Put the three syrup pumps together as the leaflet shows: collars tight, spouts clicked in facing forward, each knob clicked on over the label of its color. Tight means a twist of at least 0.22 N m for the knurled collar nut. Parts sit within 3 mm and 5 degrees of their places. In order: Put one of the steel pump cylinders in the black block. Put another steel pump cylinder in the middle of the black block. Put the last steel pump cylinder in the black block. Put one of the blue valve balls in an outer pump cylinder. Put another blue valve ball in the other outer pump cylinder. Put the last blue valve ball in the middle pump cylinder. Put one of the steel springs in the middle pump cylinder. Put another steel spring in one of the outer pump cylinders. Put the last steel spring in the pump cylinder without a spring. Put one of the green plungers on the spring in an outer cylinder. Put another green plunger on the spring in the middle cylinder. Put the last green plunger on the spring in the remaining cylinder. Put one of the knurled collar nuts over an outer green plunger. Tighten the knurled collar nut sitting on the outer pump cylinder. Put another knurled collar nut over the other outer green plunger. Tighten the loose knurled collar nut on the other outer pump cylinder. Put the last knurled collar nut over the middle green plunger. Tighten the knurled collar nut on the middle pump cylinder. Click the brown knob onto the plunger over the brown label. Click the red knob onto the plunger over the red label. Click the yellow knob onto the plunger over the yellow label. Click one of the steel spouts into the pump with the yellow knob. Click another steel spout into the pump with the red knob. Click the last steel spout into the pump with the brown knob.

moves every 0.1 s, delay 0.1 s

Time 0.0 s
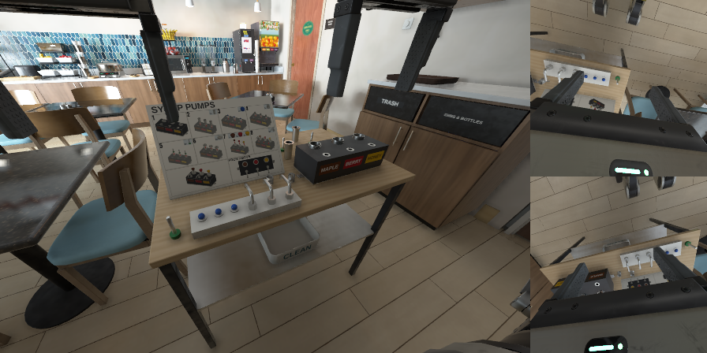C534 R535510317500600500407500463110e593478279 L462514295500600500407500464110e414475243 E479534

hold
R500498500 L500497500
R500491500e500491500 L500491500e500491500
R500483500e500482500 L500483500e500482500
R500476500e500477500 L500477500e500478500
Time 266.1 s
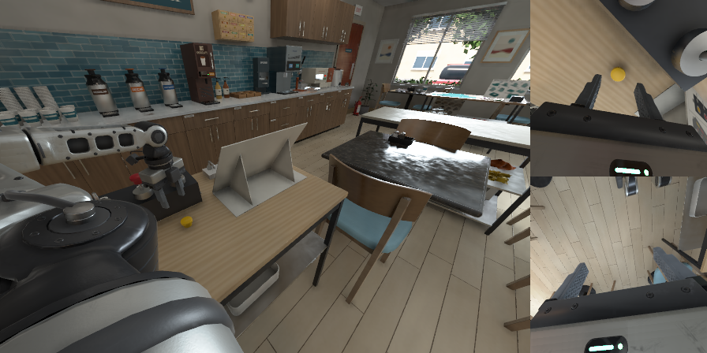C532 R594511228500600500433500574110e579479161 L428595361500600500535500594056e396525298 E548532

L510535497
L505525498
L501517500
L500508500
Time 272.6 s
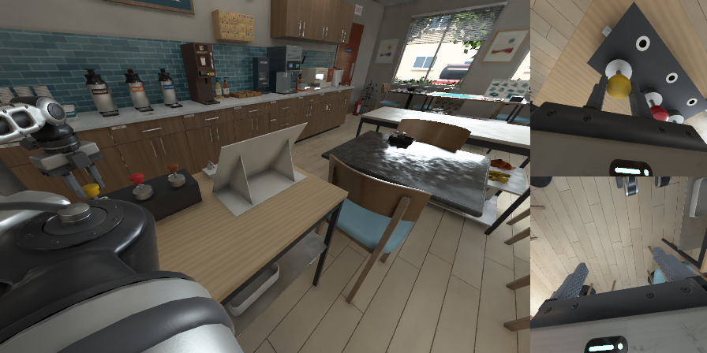C532 R594511228500600500433500574110e579479161 L377577352500600500532500595036e392523281 E548532

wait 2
L500501500
L500506500
L500507499
L500505500500500500510
hold
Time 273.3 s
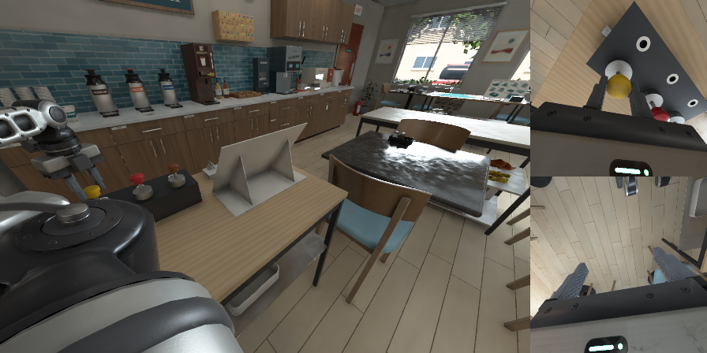C532 R594511228500600500433500574110e579479161 L377578353500600500532499595036e392524282 E548532

hold
hold
hold
L500494500
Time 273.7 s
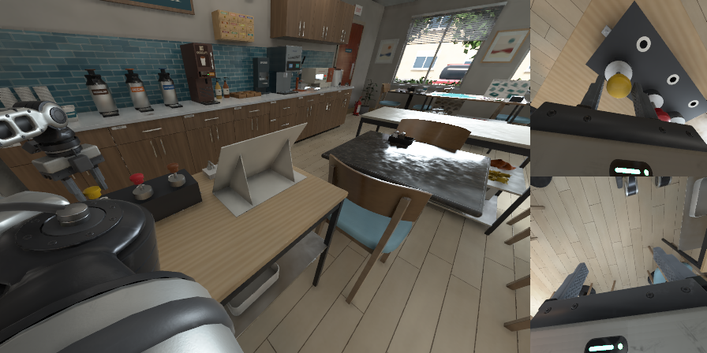C532 R594511228500600500433500574110e579479161 L377579352500600501532499595046e392524281 E548532

L500485500
L500475500
L500469500
L500468500
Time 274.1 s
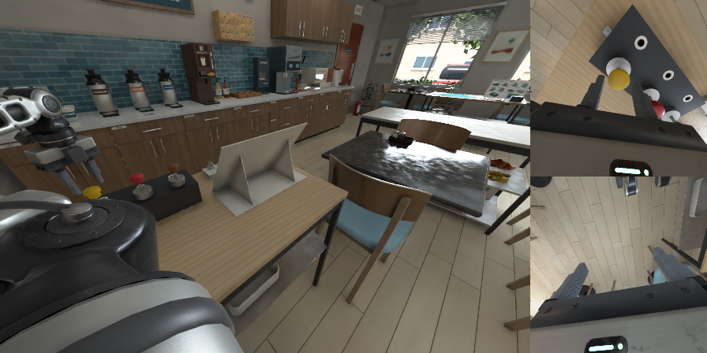C532 R594511228500600500433500574110e579479161 L377571353500600501532499595046e392522282 E548532

L500472500500500500494
L500480500
L501488500
L500494500
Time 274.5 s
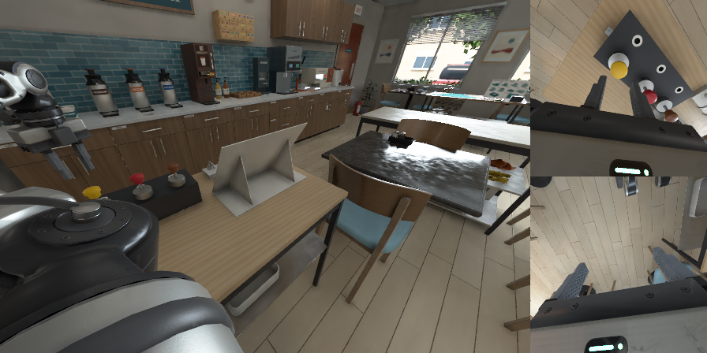C532 R594511228500600500433500574110e579479161 L377560352500600501532499595040e393517283 E548532

hold
hold
hold
B500500504
B500500515
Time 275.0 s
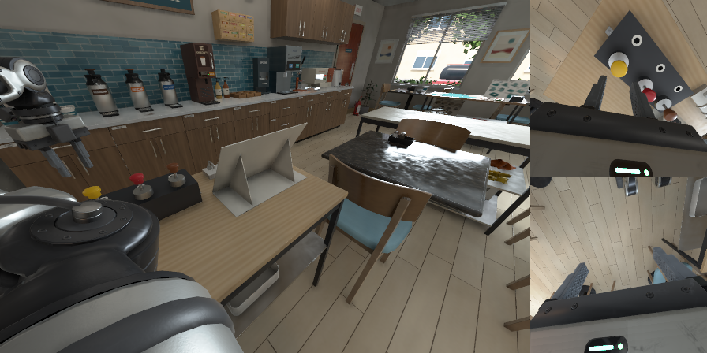C532 R594511228500600500433500574110e579479161 L377559352500600501532499595040e393517283 E548532

B500500532
R500500501 L499500499 B500500547
B500500559
L499500499 B500500566
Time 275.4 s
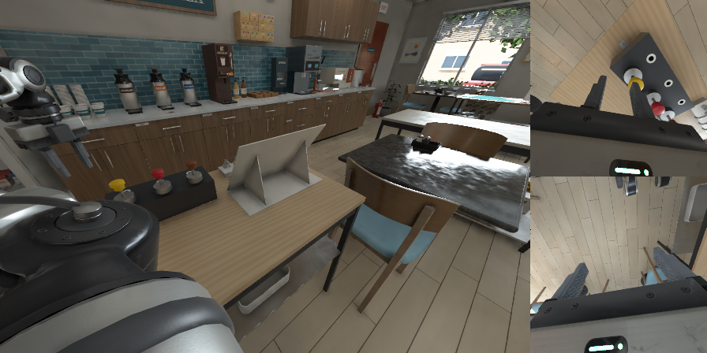C532 R594511228500600500433500574110e578479159 L377559352500600501532499595040e395517285 E548532

B500500570
B500500568
B500500561
B500500550
